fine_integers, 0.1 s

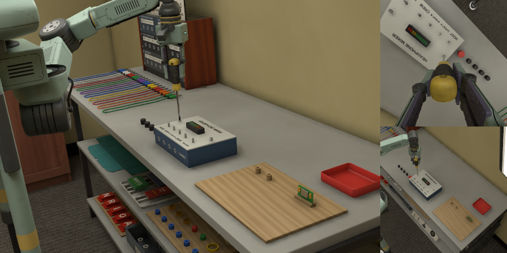R 663 133 225, 0 0 -100, -61 79 0, 30. Base. Camera -8 -1182 576, 44 83 -34, 86 -50 -8
66324,13306,22510,10194,-29684,-22,3033,0,0,0

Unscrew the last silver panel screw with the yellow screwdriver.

66266,13333,22139,11390,-29235,-22,1882,-3,4,0
